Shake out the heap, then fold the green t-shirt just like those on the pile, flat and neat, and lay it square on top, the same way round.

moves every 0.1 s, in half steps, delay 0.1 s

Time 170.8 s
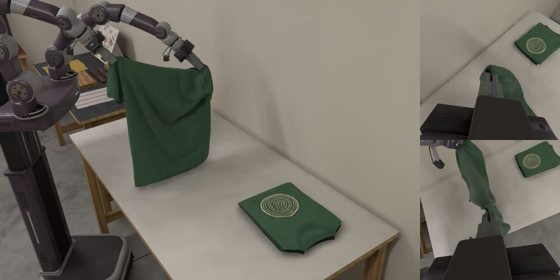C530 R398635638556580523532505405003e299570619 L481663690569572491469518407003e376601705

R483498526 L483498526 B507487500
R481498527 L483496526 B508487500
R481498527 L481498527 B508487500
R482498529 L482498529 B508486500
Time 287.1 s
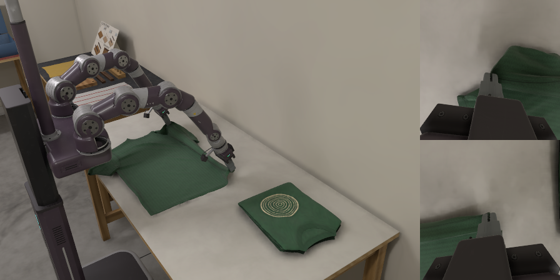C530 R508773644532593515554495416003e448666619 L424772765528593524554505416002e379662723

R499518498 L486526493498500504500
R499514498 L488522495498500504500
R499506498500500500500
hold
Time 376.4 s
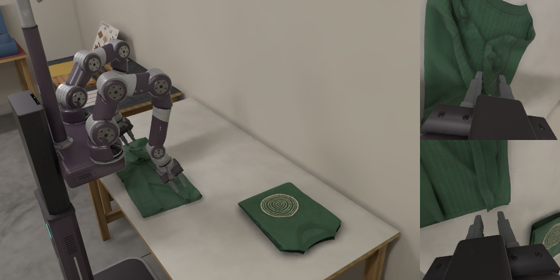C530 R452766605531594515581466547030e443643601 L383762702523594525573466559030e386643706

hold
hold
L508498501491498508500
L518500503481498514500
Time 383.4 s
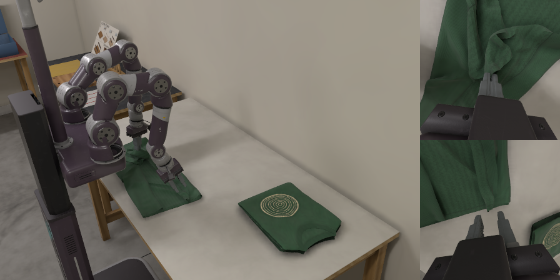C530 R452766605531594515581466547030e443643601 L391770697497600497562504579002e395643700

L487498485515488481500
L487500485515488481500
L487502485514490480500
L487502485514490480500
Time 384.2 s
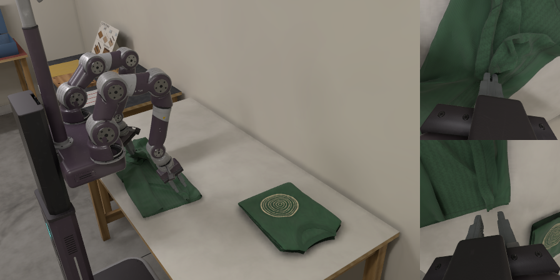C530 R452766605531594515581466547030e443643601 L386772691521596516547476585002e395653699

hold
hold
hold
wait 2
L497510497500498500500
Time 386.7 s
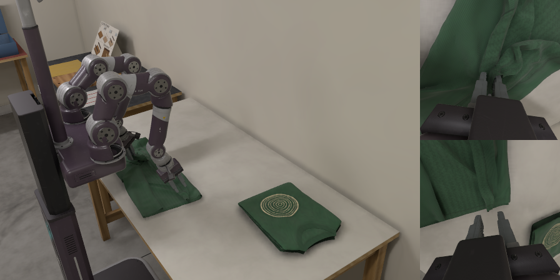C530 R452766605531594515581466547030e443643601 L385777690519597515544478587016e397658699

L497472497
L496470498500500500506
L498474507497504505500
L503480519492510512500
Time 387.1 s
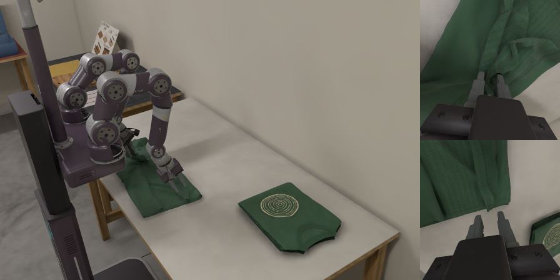C530 R452766605531594515581466547030e443643601 L385771690518597515545479587023e395651699

L504480526488512516500
L502480527486512517505
L502480527487512519500
L501480526489512518500
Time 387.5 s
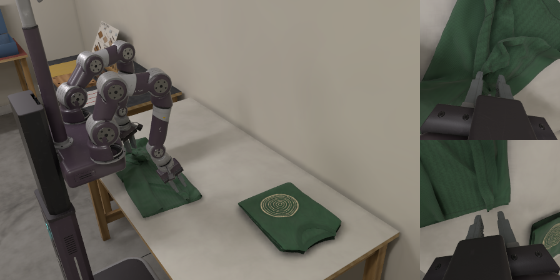C530 R452766605531594515581466547030e443643601 L386767697505600504555494583028e391641702

L502486514492508512500
L500494506
L500498500
hold
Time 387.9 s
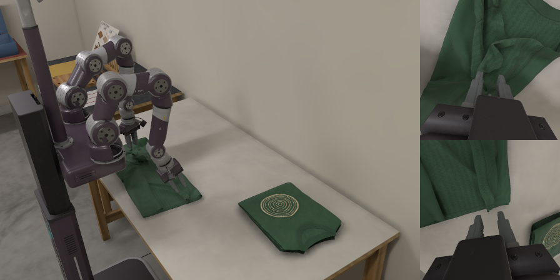C530 R452766605531594515581466547030e443643601 L386765699500600500558500581028e390639702

hold
hold
L505500512492504507500
L511502525485510513500
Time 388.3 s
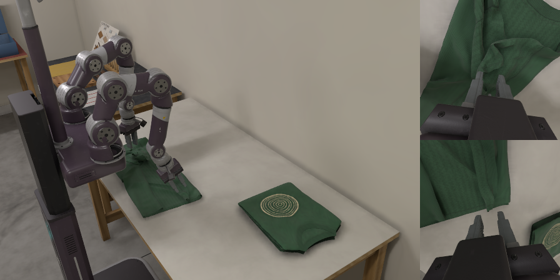C530 R452766605531594515581466547030e443643601 L387765700498600498559503581028e389639702

L514504528482514516500
L514506525479514516500
L510508521479512516500
L507510518479512516500
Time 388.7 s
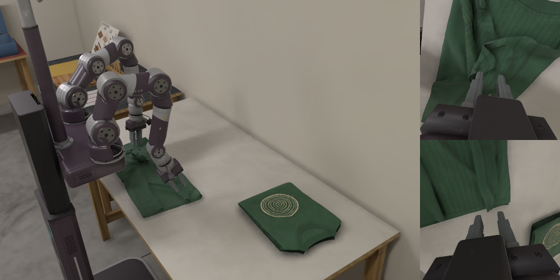C530 R452766605531594515581466547030e443643601 L390767706483597482566524571028e390642706

L505512514478514514500
L504514510479514513500
L501516504482512510500
L497520500485508510500
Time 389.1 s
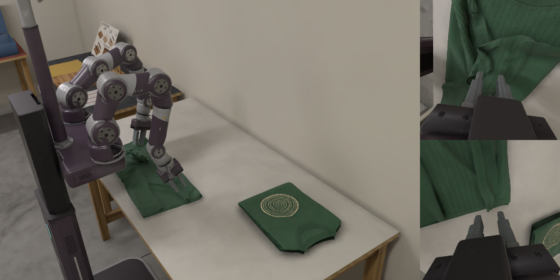C530 R452766605531594515581466547030e443643601 L391770708473592471569539561028e392651710

L492528494491504505500
L489534491
L487534485
L486532483
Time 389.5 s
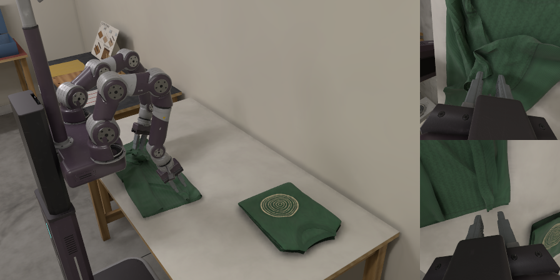C530 R452766605531594515581466547030e443643601 L389777706470590468569543558028e394659712

L491518489
L496504495
hold
hold
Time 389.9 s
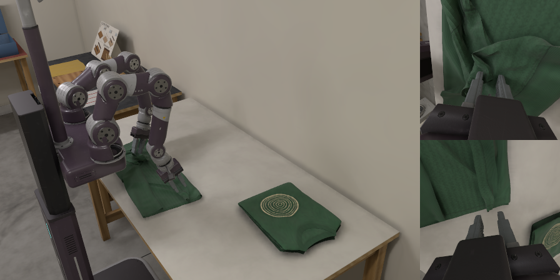C530 R452766605531594515581466547030e443643601 L388780705470590468569543558028e394661712

hold
L500498500500500500492
hold
L499500498500500500497
hold
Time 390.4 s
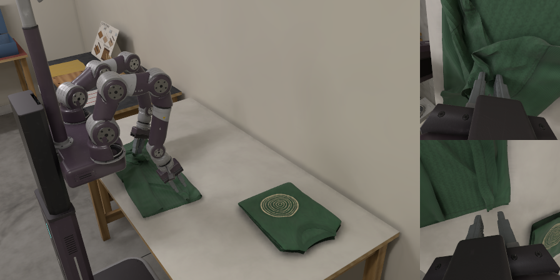C530 R452766605531594515581466547030e443643601 L388780705470590468569543558017e394661712

hold
L499498498500500500493
hold
L499498498500500500497
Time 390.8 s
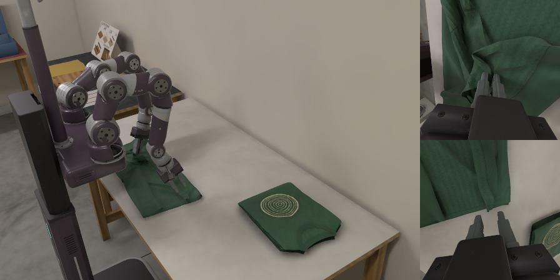C530 R452766605531594515581466547030e443643601 L388780705470590468569543558010e394661712

hold
L497498500500500500506
hold
hold
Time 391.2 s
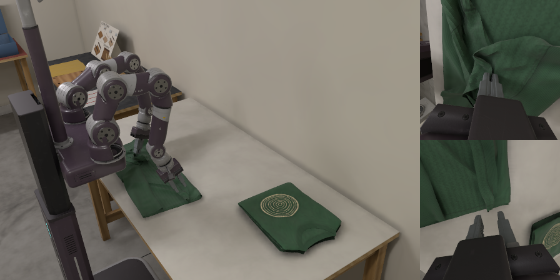C530 R452766605531594515581466547030e443643601 L388780705470590468569543558010e394661712

L499498498500500500497
hold
L499498498500500500506
hold
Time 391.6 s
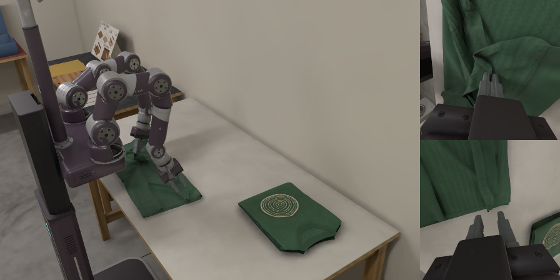C530 R452766605531594515581466547030e443643601 L388780705470590468569544558006e394661712

hold
L499500498500500500497
hold
L500498500500500500497
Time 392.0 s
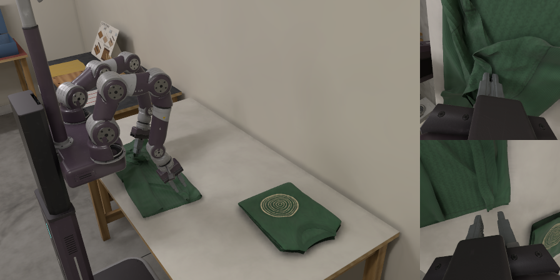C530 R452766605531594515581466547030e443643601 L388780705470590468569544558002e394661712

hold
hold
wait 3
L496484495503502497500
L493470492505502496500
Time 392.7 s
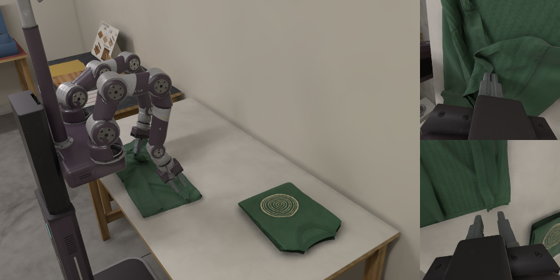C530 R452766605531594515581466547030e443643601 L388779705470590468569543558002e394659712

L488466489508502493500
L484468488509502489500
L481472487512504487500
L477478486514504485500
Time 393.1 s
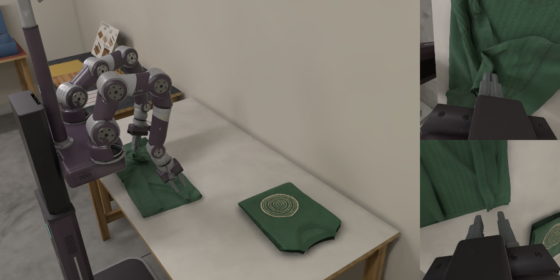C530 R452766605531594515581466547030e443643601 L385773703476594475573535559002e391649709

L474484485514504483500
L473488484515504481500
L474492483517504483500
L473498484518504484500
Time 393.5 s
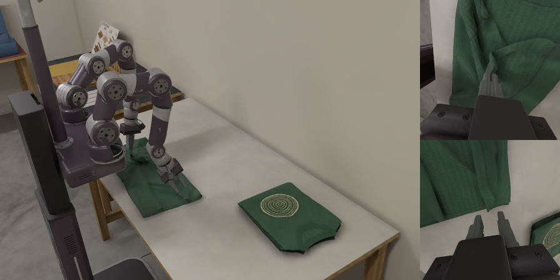C530 R452766605531594515581466547030e443643601 L380770700488598486578518560002e387644709

L473504484520504483500
L474510483520506483500
L478514484518506484500
L478518487516504488500
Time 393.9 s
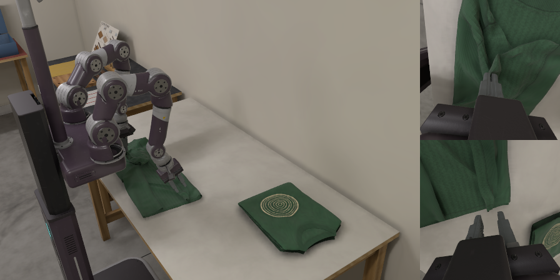C530 R452766605531594515581466547030e443643601 L374771697500600500581500558002e384648710

L486512493
L495504497503500497500
hold
hold
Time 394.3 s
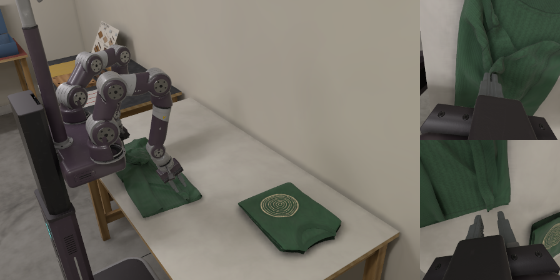C530 R452766605531594515581466547030e443643601 L372774696505600506582493557002e384652711

hold
hold
L496508495502500499500
L492518494503500497500
L491524492505500496500
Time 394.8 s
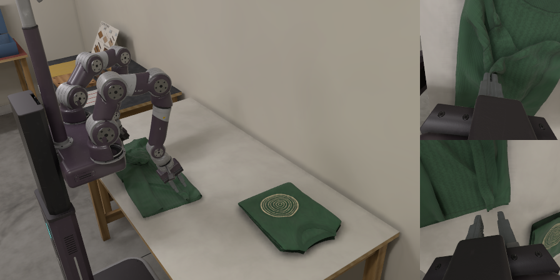C530 R452766605531594515581466547030e443643601 L372776695505600507582492557002e384655711

L491522492
L493512495
hold
hold
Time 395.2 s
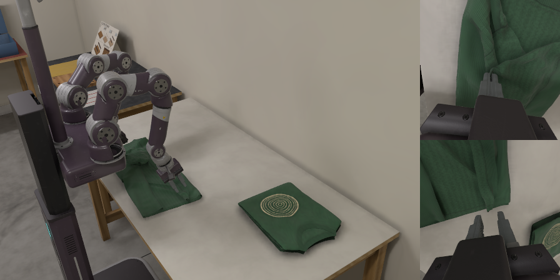C530 R452766605531594515581466547030e443643601 L370779694506599508582490557002e384659712

hold
hold
L499498498502500499510
L499500498502500499507
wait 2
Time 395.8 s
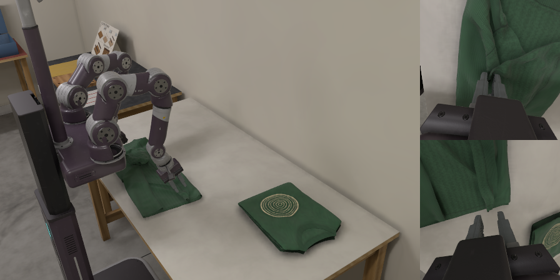C530 R452766605531594515581466547030e443643601 L370779694507599509582490557008e384660712

hold
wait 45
L499498498500500500508
hold
hold
